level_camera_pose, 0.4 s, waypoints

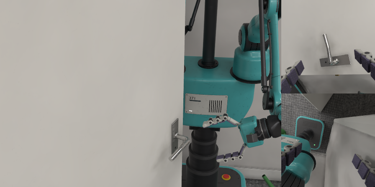R -70 747 1517, 0 100 0, -99 0 15, 116. L 193 916 1145, -91 39 15, -36 -91 23, 116. Camera 1983, -2 53 85, 100 3 0
R483687629500600500401500515116 L548729536409539515464409523116

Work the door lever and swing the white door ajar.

R482687629500600500401500515116 L549729536409539515465409523116
